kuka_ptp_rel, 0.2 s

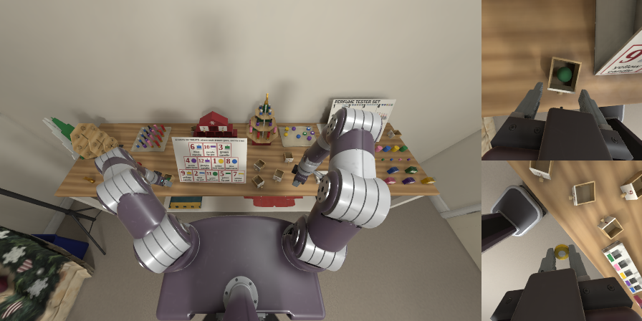R joints 18 23 48 95 1 14 -80, 371 -287 191, 0 0 -100, 88 -48 0, 28. L joints 43 70 27 63 45 18 -100, 430 467 46, 24 -7 -97, -25 -97 1, 72. Torso joints 879. Base. Head 0 57. Camera 12 1 942, 54 0 -84, 0 -100 0

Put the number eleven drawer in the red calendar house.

R: PTP_REL {A1 0.04, A2 -0.06, A3 0.04, A4 0.08, A5 0.05, A6 -0.08, A7 -0.08}
R: GRIP(0.0)
L: PTP_REL {A1 -0.29, A2 2.94, A3 -0.69, A4 -2.52, A5 -0.02, A6 0.19, A7 0.34}
